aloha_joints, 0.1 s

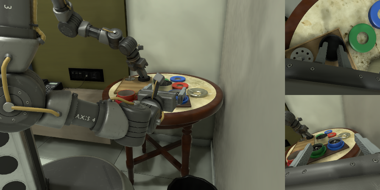R joints -18 4 2 89 -47 17 -10, 395 -105 270, 72 69 0, 69 -72 0, 110. L joints 15 37 -44 89 -19 -60 -92, 509 350 175, 46 19 -87, 38 -93 0, 27. Torso joints 664. Base. Camera 56 -697 532, 36 85 -38, 91 -40 -4
[0.269, 0.650, -0.771, 1.549, -0.336, -1.048, -1.607, 0.24, -0.313, 0.078, 0.039, 1.556, -0.815, 0.292, -0.174, 1.00, 0.664, 0.000, 0.000, 0.000]

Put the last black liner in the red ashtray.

[0.271, 0.651, -0.782, 1.540, -0.325, -1.035, -1.615, 0.37, -0.313, 0.078, 0.039, 1.555, -0.815, 0.293, -0.174, 1.00, 0.664, 0.000, 0.000, 0.000]
